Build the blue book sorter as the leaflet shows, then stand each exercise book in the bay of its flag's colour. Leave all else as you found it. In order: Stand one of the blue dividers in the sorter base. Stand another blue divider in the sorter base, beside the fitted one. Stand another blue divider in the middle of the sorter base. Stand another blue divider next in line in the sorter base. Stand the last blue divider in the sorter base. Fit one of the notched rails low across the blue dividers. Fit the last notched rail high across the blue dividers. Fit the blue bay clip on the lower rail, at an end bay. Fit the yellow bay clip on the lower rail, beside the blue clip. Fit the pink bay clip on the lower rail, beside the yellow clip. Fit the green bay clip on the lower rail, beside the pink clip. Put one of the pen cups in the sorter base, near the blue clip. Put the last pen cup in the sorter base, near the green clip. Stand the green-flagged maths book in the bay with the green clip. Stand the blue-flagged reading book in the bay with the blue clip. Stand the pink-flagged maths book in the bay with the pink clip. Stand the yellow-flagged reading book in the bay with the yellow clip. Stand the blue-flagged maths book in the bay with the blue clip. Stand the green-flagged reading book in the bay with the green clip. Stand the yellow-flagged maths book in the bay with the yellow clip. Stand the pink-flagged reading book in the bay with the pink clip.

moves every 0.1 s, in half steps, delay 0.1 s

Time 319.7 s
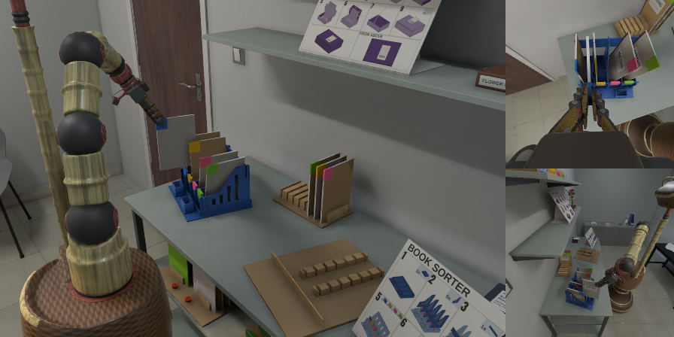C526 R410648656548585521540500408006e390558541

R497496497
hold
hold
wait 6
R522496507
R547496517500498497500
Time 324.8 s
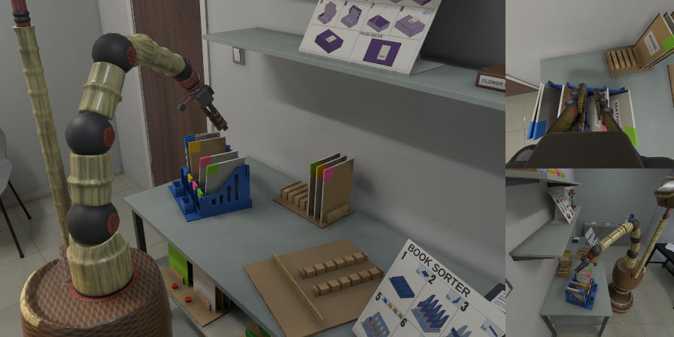C526 R472652653547585524551495414017e410559541

R599498448501498499500
R598500447503498500500
R598502447503498500500
R598502447501496499500
R596502448501496499500
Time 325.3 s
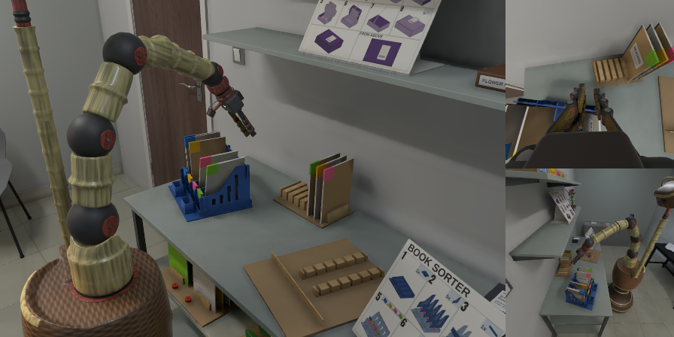C526 R499653640546585527554498416017e418558534

R596504448500494500500
R596504445500494500500
R596506445501494499500
R596504445501494499500
R596504445501494499500
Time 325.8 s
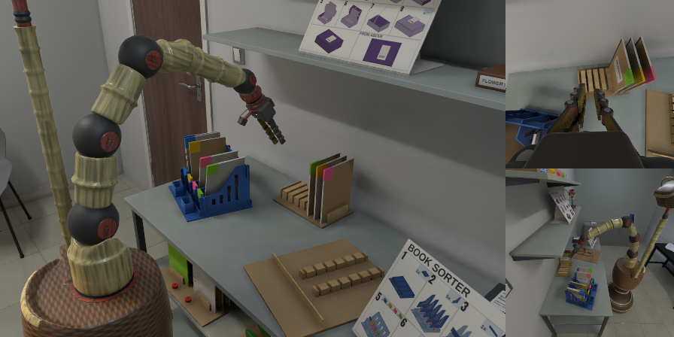C526 R525656626544585530558499419017e429559531

R596506445501494499500
R592506447501494499500
R585508451500494500500
R564510461
R541516474500498497500
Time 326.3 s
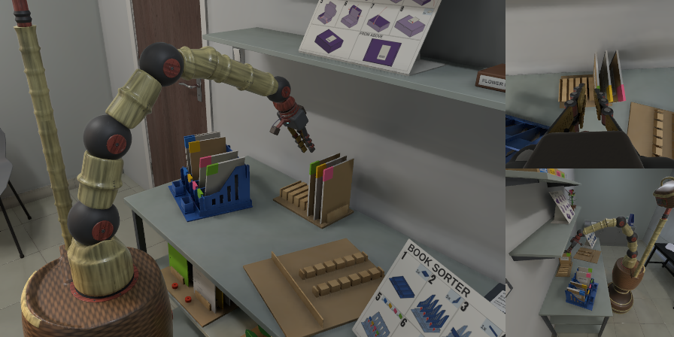C526 R550659613541585533563500422017e442563528

R518514487500498497500
R505510493
hold
hold
hold
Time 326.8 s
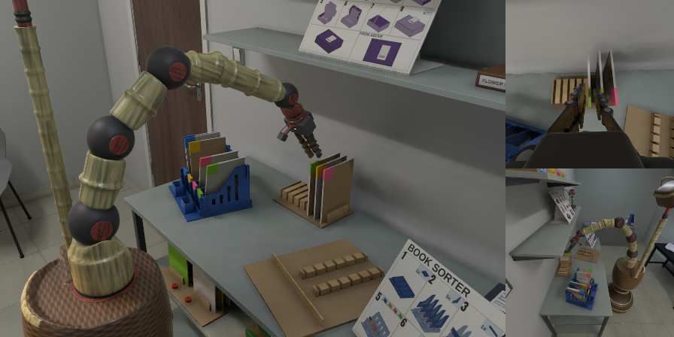C526 R554662611541585533564499423017e446565528

R497514497501502501500
R496532496
R496544496
R497542497
R497534497
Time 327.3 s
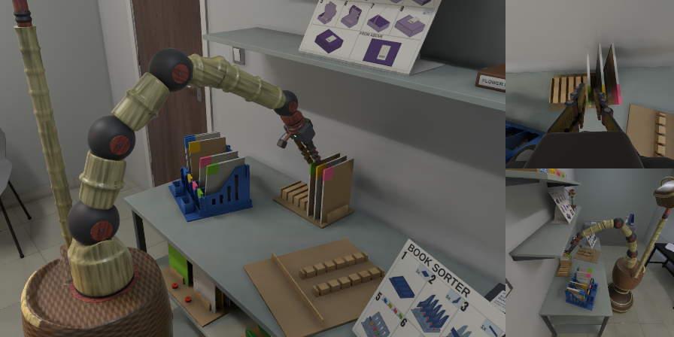C526 R554670610541585533563500423017e447567529

R497526497500500500483
R499514496
R500504497
R500498497
hold
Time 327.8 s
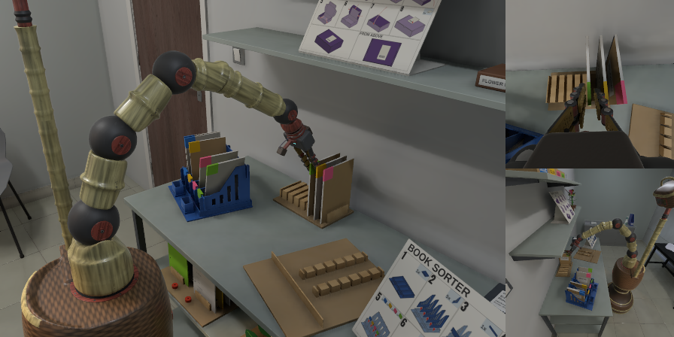C526 R554675610541585533563500423014e449569530

hold
hold
hold
hold
R497472497
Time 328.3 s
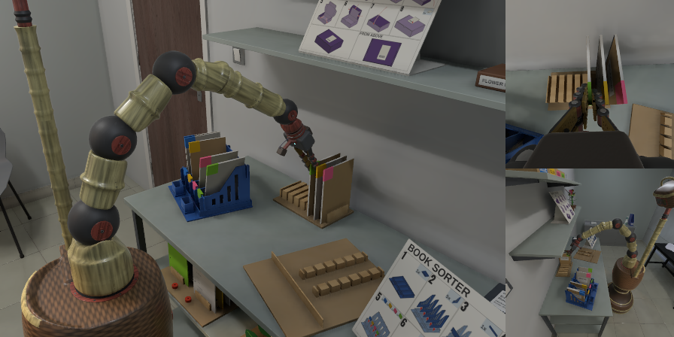C526 R554675610541585533563500423006e449569531

R497446497
R494416497
R486404494500502500500
R466400493
R443412487500504500500
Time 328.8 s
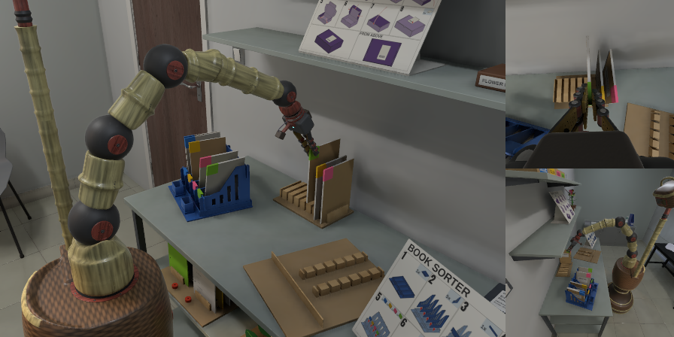C526 R552658610541585533563500422006e444564527

R419436484500506500500
R403460482500506500500
R395480482500506500500
R395488482501508501500
R393494483500508503500
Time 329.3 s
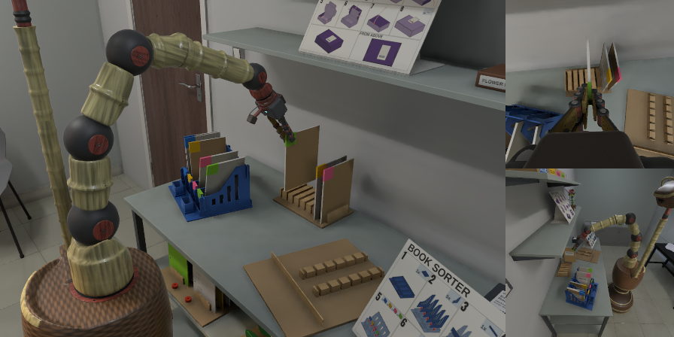C526 R525645606544585530558500418006e422553516

R393494486500508503500
R390494489499508501500
R389492490499508501500
R391490493501508501500
R393490494501508501500
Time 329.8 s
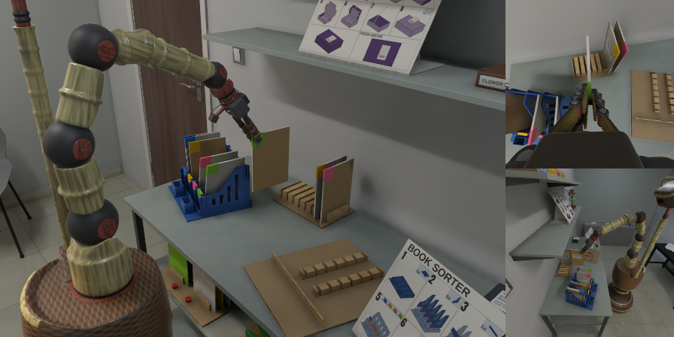C526 R499644603546585527552499414006e409549507

R391492493500508503500
R391492496500508503500
R391492496500508503500
R391492496500508503500
R391490496500508503500
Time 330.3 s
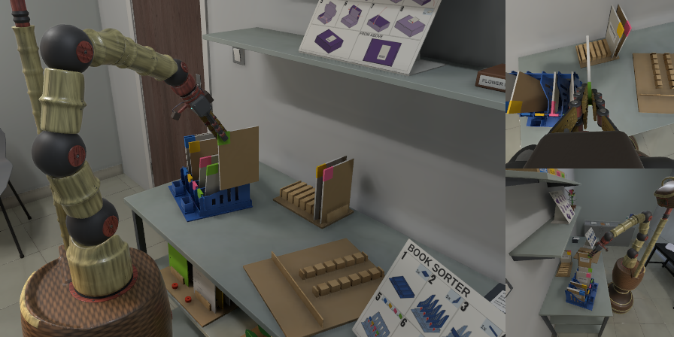C526 R471642603548585523545499411006e398548496

R388492496500508503500
R390494497500508503500
R392498503499508501500
R401512516
R415528528500498503500
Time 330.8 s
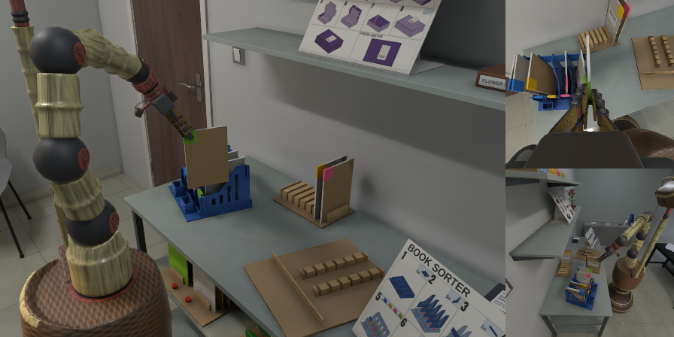C526 R440641604550585519538499407006e396548491

R439532528
R461526522501496501500
R480518510
R491510502
R497504497
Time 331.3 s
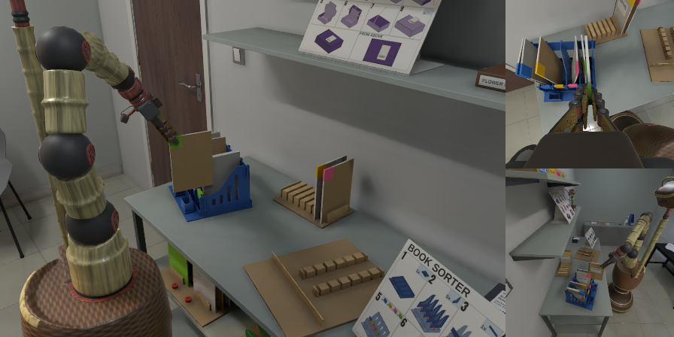C526 R430648609548585521540499408006e396549497

hold
hold
hold
hold
hold
hold
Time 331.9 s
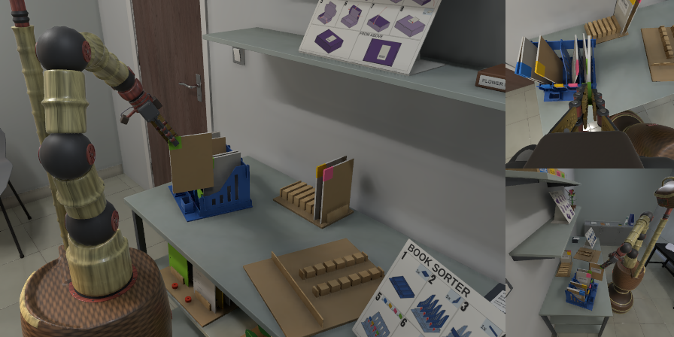C526 R430649609548585521540500408006e396549497

R511496512499500499500
R524496527497498497500
R533500537497496497500
R533498537499496496500
R530496530499498496500
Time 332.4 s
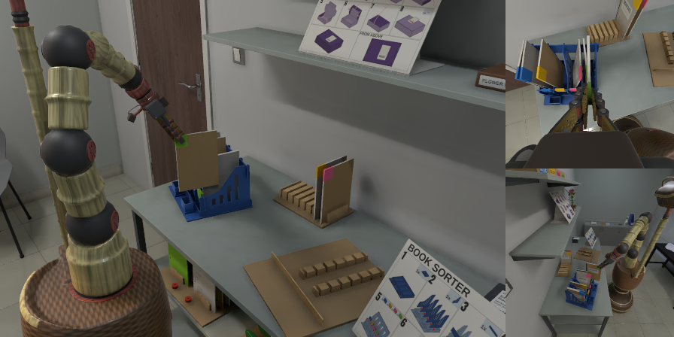C526 R436649615549585519541497409006e397549503

R526494523
R523494520
R525496518500500497500
R529496514
R535496506
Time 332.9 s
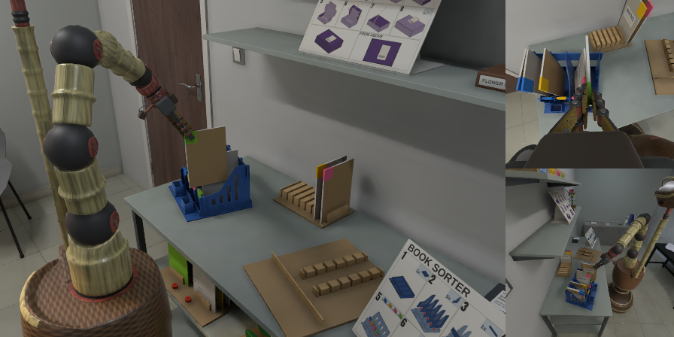C526 R444649622550584519542495409006e398551512

R540496494503498500500
R545496484504500502500
R545498481506500500500
R541502482506500500500
R528516486
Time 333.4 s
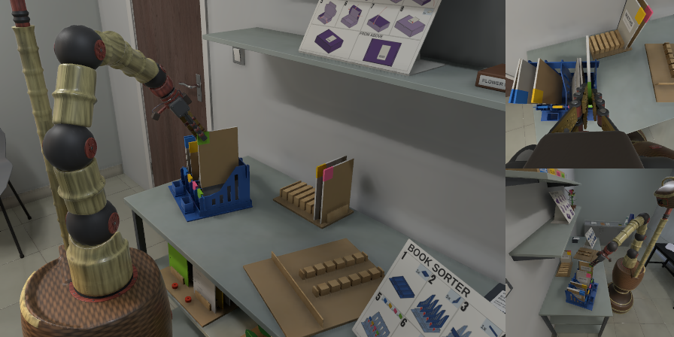C526 R455650620549584521542498409006e400550511

R512530489
R502538493
R499534493
R497524494
R497512494
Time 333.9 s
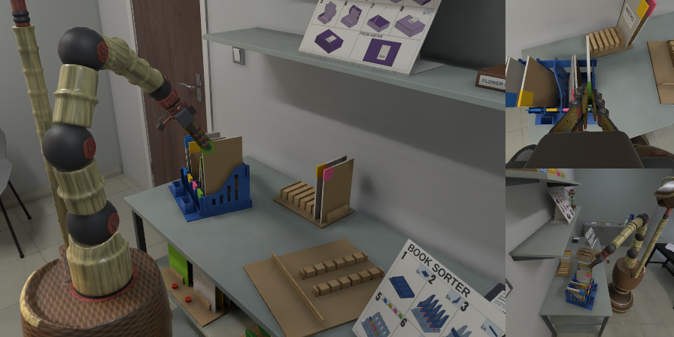C526 R457658619549584522542499409006e401551512

Re505492517
hold
hold
R500496497
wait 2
R499518499
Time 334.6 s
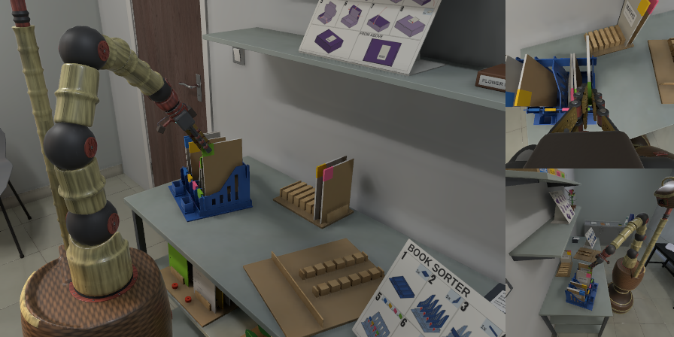C526 R457660618549584522542499409006e401551513

R497538500500500500500
R497550503497500500500
R495546507496500498500
R492536510494500497500
R491528511493500495500
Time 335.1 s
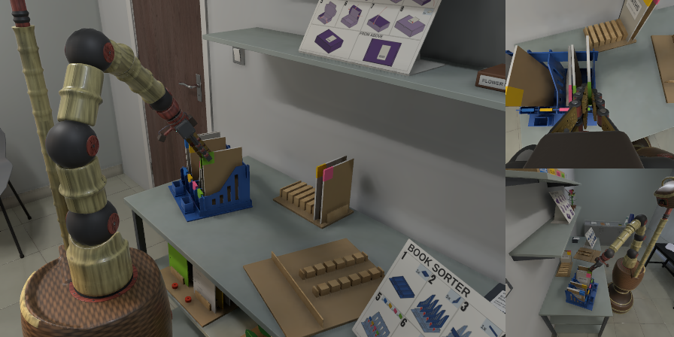C526 R457671620550585519542496409006e403554521

R494520508
R497518503
hold
Re503498516
R499500496
